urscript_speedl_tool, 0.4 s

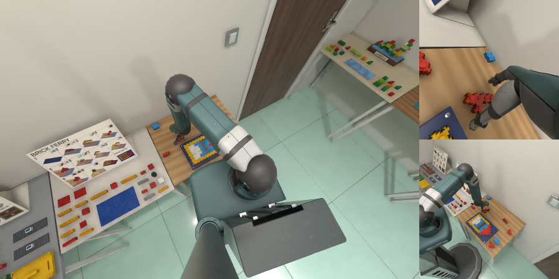R -216 942 474, 9 99 5, -76 4 64, 96, tips 15 -9 124, 21 100 126, 4 103 126. Base. Camera 994, 0 91 42, 100 0 0

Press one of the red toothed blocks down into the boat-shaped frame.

speedl(in_tool([-0.007, 0.015, 0.001, -0.20, 0.91, 1.23]), a=5)
rq_move(0)
set_thumb([0.000, 0.000, 0.000])
set_index([0.000, 0.000, 0.000])
set_middle([0.000, 0.000, 0.000])
set_base([0.000, 0.000, 0.000])
